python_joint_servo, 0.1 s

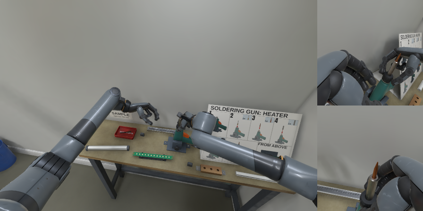R joints 52 42 -70 96 26 -50 100, 646 -2 165, 7 45 -89, 99 -17 0, 32, tips 16 22 124, 26 71 125, 6 71 125, -13 41 60. L joints 35 34 -15 73 97 -73 -1, 626 133 205, -40 -72 -57, -87 49 -1, 28, tips 17 -25 124, 25 -69 125, 6 -69 125, -13 -40 66. Torso joints 703. Base. Camera 134 15 709, 76 14 -63, 18 -98 0
right.servo_j([0.906, 0.727, -1.226, 1.682, 0.448, -0.874, 1.748])
right.gripper.move(0.032)
right.move_thumb(0.016, 0.022, 0.124)
right.move_index(0.026, 0.071, 0.125)
right.move_middle(0.006, 0.071, 0.125)
right.move_ring(-0.013, 0.041, 0.060)
left.servo_j([0.608, 0.593, -0.257, 1.282, 1.698, -1.267, -0.010])
left.gripper.move(0.028)
left.move_thumb(0.017, -0.025, 0.124)
left.move_index(0.025, -0.069, 0.125)
left.move_middle(0.006, -0.069, 0.125)
left.move_ring(-0.013, -0.040, 0.066)
torso.move(0.703)
base.move(0.000, 0.000, 0.000)

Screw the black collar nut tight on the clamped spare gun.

right.servo_j([0.998, 0.793, -1.287, 1.635, 0.771, -0.630, 1.366])
right.move_thumb(0.017, 0.023, 0.124)
right.move_index(0.026, 0.072, 0.125)
right.move_middle(0.006, 0.072, 0.125)
right.move_ring(-0.013, 0.040, 0.065)
left.servo_j([0.608, 0.594, -0.257, 1.281, 1.699, -1.267, -0.011])
left.gripper.move(0.027)
left.move_index(0.026, -0.069, 0.125)
left.move_middle(0.006, -0.068, 0.125)
